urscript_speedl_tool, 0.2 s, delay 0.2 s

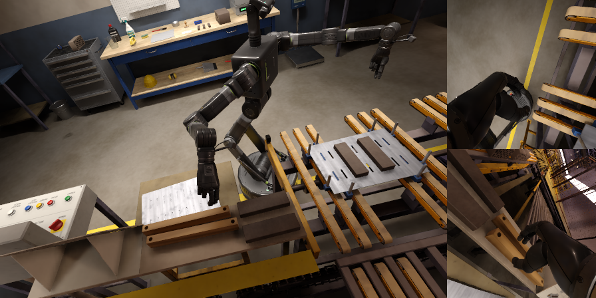R -182 705 460, -30 94 -15, 26 -7 -96, 40, tips 15 20 124, 24 74 125, 6 74 125, -10 40 66, -22 39 60. L 736 754 1161, -33 76 -56, -34 -65 -68, 28, tips 15 -26 124, 24 -68 125, 6 -68 125, -10 -40 66, -21 -39 59. Base. Camera 1065, -13 70 70, 98 18 0

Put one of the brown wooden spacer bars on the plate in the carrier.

speedl(in_tool([-0.160, 0.034, 0.090, 0.00, 0.00, 0.00]), a=5) # right
rq_move(149) # right
set_thumb([0.000, 0.000, 0.000]) # right
set_index([0.000, 0.000, 0.000]) # right
set_middle([0.000, 0.000, 0.000]) # right
set_ring([0.000, 0.000, 0.000]) # right
set_little([0.000, 0.000, 0.000]) # right
speedl(in_tool([-0.002, 0.001, 0.000, 0.00, 0.00, 0.00]), a=5) # left
rq_move(181) # left
set_thumb([0.000, 0.000, 0.000]) # left
set_index([0.000, 0.000, 0.000]) # left
set_middle([0.000, 0.000, 0.000]) # left
set_ring([0.000, 0.000, 0.000]) # left
set_little([0.000, 0.000, 0.000]) # left
set_base([0.000, 0.000, 0.00])
